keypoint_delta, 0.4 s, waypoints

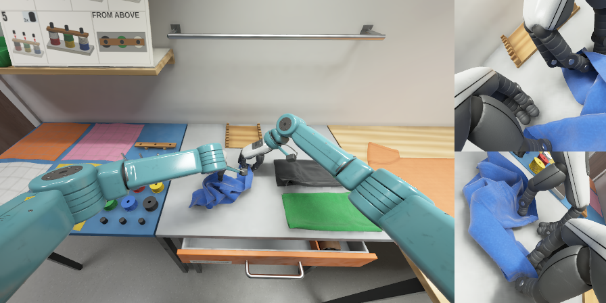R 87 515 425, 0 100 0, -99 0 10, 0, tips 16 41 123, 21 55 124, 4 57 124. L -23 517 405, 0 100 1, -2 1 -100, 31, tips 15 -24 124, 21 -70 125, 4 -70 125. Base. Head 0 45. Camera 1293, 0 71 71, 100 0 0

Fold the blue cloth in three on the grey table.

R500500500t501510496i499493498m500498499 L500503500499500513499500488t500493499i500504500m500503500 B500500500 E500500
